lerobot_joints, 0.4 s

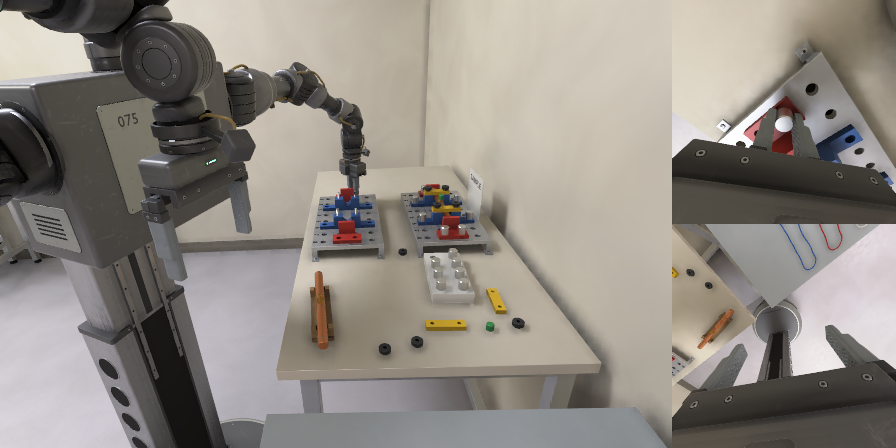R joints 119 27 -82 138 -84 33 -155, 352 -159 390, 0 0 -100, 0 -100 0, 110. L joints 82 101 -127 63 -48 21 -61, 115 821 68, 0 0 -100, 86 -51 0, 23. Torso joints 860. Camera 680 -471 611, -40 81 -43, 90 42 -6
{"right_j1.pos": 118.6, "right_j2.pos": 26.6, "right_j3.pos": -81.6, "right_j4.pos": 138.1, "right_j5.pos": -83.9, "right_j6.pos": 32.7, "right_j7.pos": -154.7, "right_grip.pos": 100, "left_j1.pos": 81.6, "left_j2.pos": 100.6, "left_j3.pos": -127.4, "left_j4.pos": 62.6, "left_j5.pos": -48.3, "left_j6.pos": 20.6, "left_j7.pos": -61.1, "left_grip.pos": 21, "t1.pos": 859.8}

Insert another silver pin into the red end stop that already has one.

{"right_j1.pos": 118.6, "right_j2.pos": 26.6, "right_j3.pos": -81.6, "right_j4.pos": 138.1, "right_j5.pos": -83.9, "right_j6.pos": 32.7, "right_j7.pos": -154.7, "right_grip.pos": 100, "left_j1.pos": 81.4, "left_j2.pos": 100.7, "left_j3.pos": -126.7, "left_j4.pos": 62.6, "left_j5.pos": -48.9, "left_j6.pos": 20.5, "left_j7.pos": -61.4, "left_grip.pos": 34, "t1.pos": 859.8}
